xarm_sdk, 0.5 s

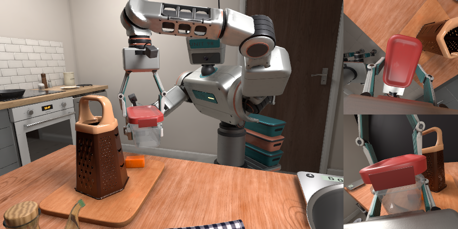R 672 385 107, 17 98 1, 98 -17 0, 77. L 671 374 173, 0 0 -100, 99 -17 0, 97. Camera 863 1011 315, -40 -89 -23, -91 41 -2
right.set_servo_cartesian([671.6, 385.2, 106.7, -13.0, -89.7, -87.0])
right.set_gripper_position(456)
left.set_servo_cartesian([670.8, 374.0, 173.2, 179.8, 0.2, 80.1])
left.set_gripper_position(570)

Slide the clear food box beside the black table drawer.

right.set_servo_cartesian([671.2, 385.3, 107.9, 18.5, -89.8, -118.6])
right.set_gripper_position(401)
left.set_servo_cartesian([670.0, 373.9, 189.4, 179.8, 0.1, 80.1])
left.set_gripper_position(513)
